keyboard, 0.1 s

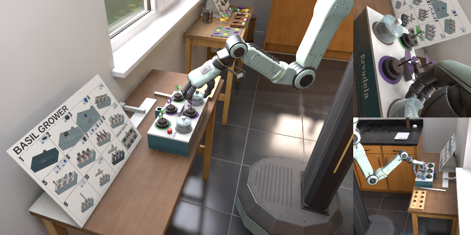R 84 623 973, -12 95 30, -93 0 -37, 50, tips 20 20 148, 32 90 150, 8 90 149, -13 52 67. Base. Camera 730, 0 60 80, 100 1 0

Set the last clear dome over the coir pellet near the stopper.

> x1 thumb 1 -3 0 index 0 2 0 middle 0 2 0
